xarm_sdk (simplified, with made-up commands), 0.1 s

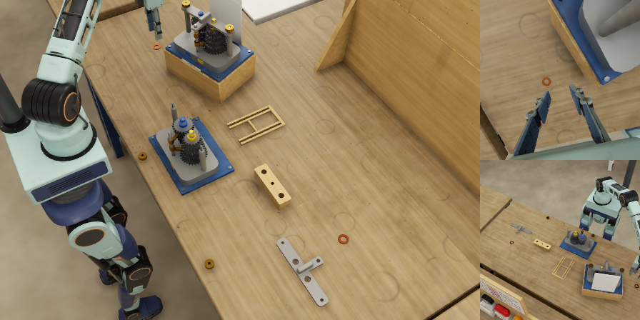R 468 464 121, -2 -1 -100, 1 -100 1, 47. Base. Camera 28 -932 1301, 29 50 -81, 87 -50 0
arm.set_servo_cartesian([468.1, 464.2, 121.1, 179.2, 1.0, 0.8])
arm.set_gripper_position(291)
base.move(0.0, 0.0, 0.0)

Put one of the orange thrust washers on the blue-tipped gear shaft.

arm.set_servo_cartesian([475.4, 491.1, 77.1, 179.8, 0.5, 0.9])
